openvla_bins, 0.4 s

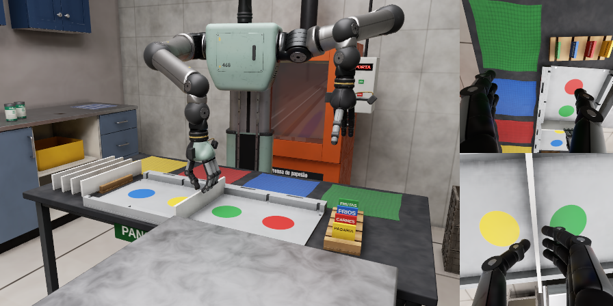R -88 103 1147, 5 97 23, 90 6 -44, 19, tips 0 -19 145, 23 17 146, 0 18 147, -23 18 146. L 343 -55 1125, -2 97 24, -46 21 -87, 126, tips 0 76 145, 23 -74 147, 0 -74 147, -23 -74 147. Base. Camera 460, 1 -97 -25

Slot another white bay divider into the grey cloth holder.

96 97 139 128 128 128 40 128 128 128 128 128 128 128 128 128 128 128 128 128 128 128 128 128 128 255 128 128 128 128 128 128 128 128 128 128 128 128 128 128 128
